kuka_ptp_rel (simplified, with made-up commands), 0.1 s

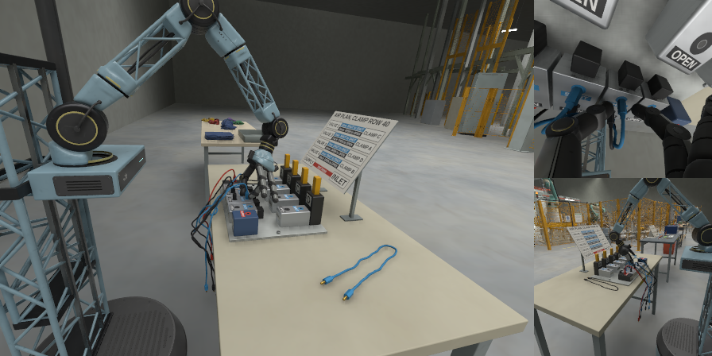R joints -16 40 -7 108 -10 61 82, 571 35 943, -42 -30 -86, 44 -89 10, 28, tips 0 -27 176, 30 125 157, 0 24 178, -30 125 157. Torso joints 552. Base. Camera 417 -839 1309, 24 92 -32, 97 -23 5

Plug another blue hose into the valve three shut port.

PTP_REL {A1 -0.04, A2 -0.45, A3 -0.03, A4 -0.26, A5 0.04, A6 0.70, A7 -0.14}
GRIP(31.5)
